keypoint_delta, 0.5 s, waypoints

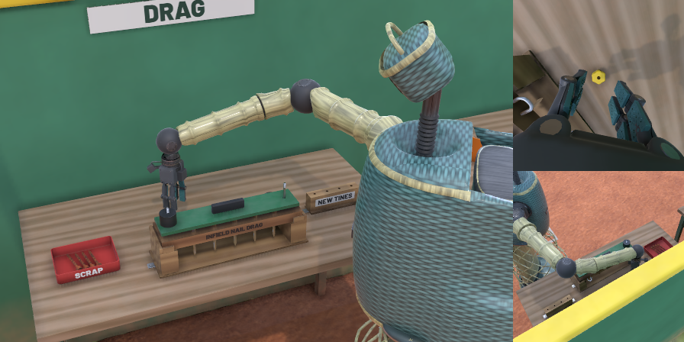R -290 1248 1921, 1 100 -1, 39 0 92, 50. Camera 2116, 0 51 86, 100 0 0

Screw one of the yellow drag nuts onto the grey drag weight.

R502583500500501500499500500
